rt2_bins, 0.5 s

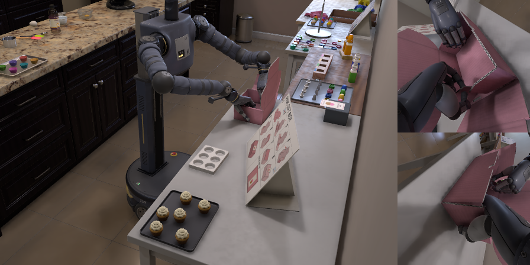R 563 -89 20, 60 -1 -80, -11 99 -9, 6, tips 12 37 123, 21 57 123, 4 58 124, -12 57 120, -28 60 109. L 568 102 44, 35 7 -94, -19 98 0, 0, tips 17 -33 107, 20 -51 107, 6 -45 63, -11 -43 56, -23 -42 50. Base. Camera 1232 -1685 964, -44 74 -52, 85 52 3

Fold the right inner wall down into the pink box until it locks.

0 127 127 128 127 128 127 255 128 128 128 128 128 128 128 128 128 128 128 128 128 128 128 129 125 138 128 128 129 220 128 135 128 126 117 129 128 129 134 128 129 132 128 129 132 128 128 128
